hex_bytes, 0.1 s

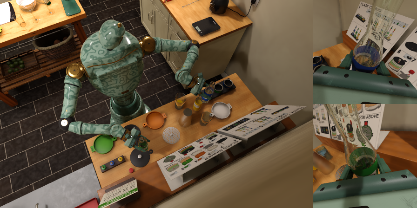R -70 1237 319, 86 35 -38, -41 0 -91, 57. L 337 1112 615, 86 34 -38, -41 1 -91, 57. Base. Camera 1444, 0 90 44, 100 0 0

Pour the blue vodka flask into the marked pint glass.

80080080080080080092F8347067F17CD7FE811937800800800
